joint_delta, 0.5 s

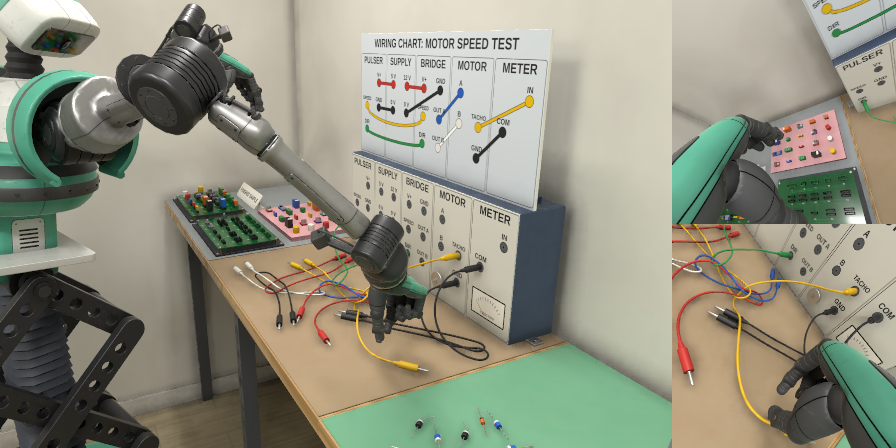R joints 4 112 -55 78 11 43 85, 328 -626 52, -3 11 -99, 97 25 0, 5, tips 15 32 124, 15 62 125, 7 43 75, -10 40 66, -21 39 59. L joints 92 9 -55 97 47 -115 65, 489 -39 353, 0 0 -100, -100 0 0, 96, tips 15 12 123, 21 -106 124, 4 -106 125, -13 -107 122, -28 -104 102. Torso joints 252. Base. Camera -320 -1164 510, 67 67 -31, 70 -71 -1

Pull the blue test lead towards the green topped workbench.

R559598453708625264580501t500500500i500500500m500500500r500500499l500500500 B500500500
